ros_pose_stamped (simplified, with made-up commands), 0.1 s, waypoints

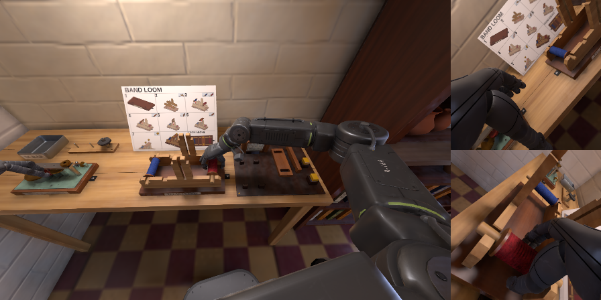R 499 -65 67, 0 0 -100, 28 96 0, 49, tips 13 9 104, 20 70 105, 5 70 106, -9 34 55, -18 33 50. L 402 381 237, 0 0 -100, -91 42 0, 81, tips 13 10 103, 18 -89 104, 3 -90 105, -11 -90 102, -24 -88 86. Base. Head -14 46. Camera 131 -19 541, 67 -17 -72, -25 -97 0
right_pose: {position: {x: 0.4985, y: -0.0648, z: 0.0673}, orientation: {x: -0.143, y: -0.990, z: -0.001, w: 0.000}}
right_gripper: {position: 0.0491}
right_thumb: {thumb_x: 0.0128, thumb_y: 0.0085, thumb_z: 0.1041}
right_index: {index_x: 0.0199, index_y: 0.0700, index_z: 0.1055}
right_middle: {middle_x: 0.0050, middle_y: 0.0704, middle_z: 0.1056}
right_ring: {ring_x: -0.0087, ring_y: 0.0340, ring_z: 0.0551}
right_little: {little_x: -0.0182, little_y: 0.0327, little_z: 0.0495}
left_pose: {position: {x: 0.4015, y: 0.3806, z: 0.2367}, orientation: {x: 0.538, y: -0.843, z: -0.001, w: 0.002}}
left_gripper: {position: 0.0806}
left_thumb: {thumb_x: 0.0126, thumb_y: 0.0104, thumb_z: 0.1033}
left_index: {index_x: 0.0177, index_y: -0.0891, index_z: 0.1042}
left_middle: {middle_x: 0.0033, middle_y: -0.0895, middle_z: 0.1052}
left_ring: {ring_x: -0.0105, ring_y: -0.0901, ring_z: 0.1021}
left_little: {little_x: -0.0237, little_y: -0.0879, little_z: 0.0857}
base: {forward: 0.0000, left: 0.0000, turn_left: 0.000}
head: {pan: -0.249, tilt: 0.800}

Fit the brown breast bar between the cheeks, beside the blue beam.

right_pose: {position: {x: 0.4989, y: -0.0649, z: 0.0735}, orientation: {x: -0.135, y: -0.991, z: -0.002, w: -0.002}}
right_gripper: {position: 0.0494}
right_thumb: {thumb_x: 0.0120, thumb_y: 0.0077, thumb_z: 0.1046}
right_index: {index_x: 0.0198, index_y: 0.0697, index_z: 0.1056}
right_middle: {middle_x: 0.0049, middle_y: 0.0700, middle_z: 0.1057}
right_ring: {ring_x: -0.0087, ring_y: 0.0339, ring_z: 0.0551}
right_little: {little_x: -0.0180, little_y: 0.0327, little_z: 0.0495}
left_pose: {position: {x: 0.4017, y: 0.3807, z: 0.2366}, orientation: {x: 0.539, y: -0.843, z: 0.002, w: -0.001}}
base: {forward: -0.0001, left: -0.0002, turn_left: 0.000}
